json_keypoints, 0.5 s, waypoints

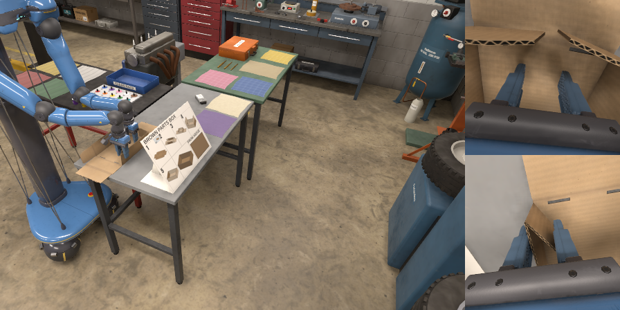R 581 52 53, 0 0 -100, -100 -3 0, 34. L 501 211 15, 0 1 -100, 100 3 0, 50. Base. Camera 1580 -881 1093, -29 72 -62, 91 42 6
{"right": {"points": [580.3, 51.7, 173.2, 607.3, 52.8, 53.2, 553.7, 51.0, 53.1]}, "left": {"points": [501.2, 209.9, 134.9, 536.4, 211.7, 14.9, 466.1, 209.5, 14.8]}, "base": [0.0, 0.0, 0.000]}

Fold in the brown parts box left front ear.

{"right": {"points": [583.6, 59.8, 173.2, 607.8, 60.6, 53.1, 559.2, 59.0, 53.2]}, "left": {"points": [500.0, 209.7, 127.0, 536.4, 211.6, 7.4, 466.0, 209.4, 6.7]}, "base": [0.0, -0.4, 0.000]}
